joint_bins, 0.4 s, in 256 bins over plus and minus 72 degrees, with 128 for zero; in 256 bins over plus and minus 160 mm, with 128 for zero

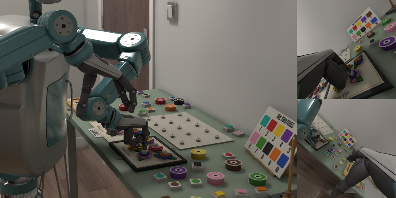R joints 110 98 -70 136 -76 75 -168, 361 -324 263, 0 0 -100, 86 50 0, 96, tips 15 -12 123, 21 106 124, 4 106 125. L joints 100 -16 -119 102 64 -116 160, 410 4 43, 27 22 -94, -72 -60 -35, 0, tips 21 -44 80, 17 -49 125, 6 -44 74. Torso joints 242. Base. Camera 562 -1302 564, -10 96 -27, 99 10 0

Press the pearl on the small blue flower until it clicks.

127 128 127 128 127 127 128 255 128 128 128 128 128 128 128 128 128 132 132 131 126 127 130 120 0 128 128 128 128 127 128 128 128 128 130 128 128 128
